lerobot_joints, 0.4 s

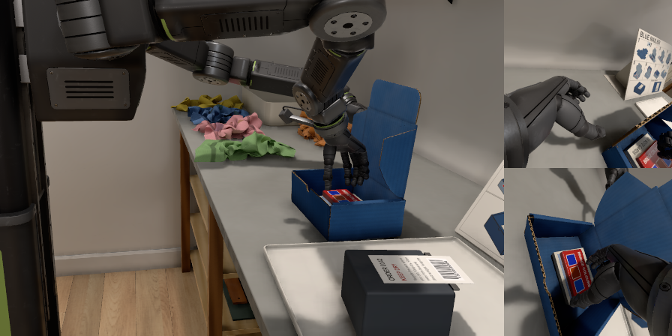R joints 100 20 -124 105 54 -48 68, 501 -14 81, -1 -17 -98, 82 56 -11, 65, tips 12 0 105, 18 78 106, 4 78 105, -10 78 102, -23 79 90. L joints 62 39 -68 58 125 -46 4, 650 161 125, -19 -83 -53, -98 14 13, 61, tips 13 -3 104, 18 -76 105, 3 -76 105, -11 -76 102, -23 -78 91. Torso joints 726. Base. Camera 120 -913 390, 21 94 -28, 98 -21 3
{"right_j1.pos": 100.1, "right_j2.pos": 19.5, "right_j3.pos": -124.1, "right_j4.pos": 105.4, "right_j5.pos": 53.8, "right_j6.pos": -47.7, "right_j7.pos": 68.5, "right_grip.pos": 81, "right_thumb_x.pos": 12.3, "right_thumb_y.pos": 0.3, "right_thumb_z.pos": 104.9, "right_index_x.pos": 17.7, "right_index_y.pos": 78.4, "right_index_z.pos": 105.7, "right_middle_x.pos": 3.6, "right_middle_y.pos": 78.0, "right_middle_z.pos": 105.2, "right_ring_x.pos": -10.4, "right_ring_y.pos": 78.2, "right_ring_z.pos": 102.2, "right_little_x.pos": -23.3, "right_little_y.pos": 79.4, "right_little_z.pos": 90.0, "left_j1.pos": 61.8, "left_j2.pos": 38.8, "left_j3.pos": -67.7, "left_j4.pos": 57.9, "left_j5.pos": 125.4, "left_j6.pos": -45.6, "left_j7.pos": 4.5, "left_grip.pos": 75, "left_thumb_x.pos": 12.9, "left_thumb_y.pos": -2.7, "left_thumb_z.pos": 104.4, "left_index_x.pos": 17.7, "left_index_y.pos": -76.0, "left_index_z.pos": 105.1, "left_middle_x.pos": 3.2, "left_middle_y.pos": -75.5, "left_middle_z.pos": 105.3, "left_ring_x.pos": -10.8, "left_ring_y.pos": -76.3, "left_ring_z.pos": 102.1, "left_little_x.pos": -23.2, "left_little_y.pos": -77.6, "left_little_z.pos": 90.8, "t1.pos": 725.9, "forward.pos": 0.0, "left.pos": 0.0, "turn_left.pos": 0.0}

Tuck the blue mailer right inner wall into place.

{"right_j1.pos": 100.8, "right_j2.pos": 25.3, "right_j3.pos": -125.7, "right_j4.pos": 102.0, "right_j5.pos": 78.2, "right_j6.pos": -30.7, "right_j7.pos": 28.4, "right_grip.pos": 82, "right_thumb_x.pos": 12.4, "right_thumb_y.pos": 0.3, "right_thumb_z.pos": 104.9, "right_index_x.pos": 17.8, "right_index_y.pos": 79.1, "right_index_z.pos": 105.7, "right_middle_x.pos": 3.6, "right_middle_y.pos": 77.8, "right_middle_z.pos": 105.2, "right_ring_x.pos": -10.4, "right_ring_y.pos": 78.1, "right_ring_z.pos": 102.2, "right_little_x.pos": -23.3, "right_little_y.pos": 79.6, "right_little_z.pos": 90.5, "left_j1.pos": 61.4, "left_j2.pos": 36.7, "left_j3.pos": -68.6, "left_j4.pos": 59.1, "left_j5.pos": 123.8, "left_j6.pos": -42.0, "left_j7.pos": 6.7, "left_grip.pos": 75, "left_thumb_x.pos": 12.9, "left_thumb_y.pos": -2.7, "left_thumb_z.pos": 104.4, "left_index_x.pos": 18.4, "left_index_y.pos": -75.6, "left_index_z.pos": 105.0, "left_middle_x.pos": 3.3, "left_middle_y.pos": -76.1, "left_middle_z.pos": 105.0, "left_ring_x.pos": -10.8, "left_ring_y.pos": -76.5, "left_ring_z.pos": 102.1, "left_little_x.pos": -23.2, "left_little_y.pos": -77.8, "left_little_z.pos": 90.7, "t1.pos": 725.4, "forward.pos": -0.1, "left.pos": 0.0, "turn_left.pos": 0.0}
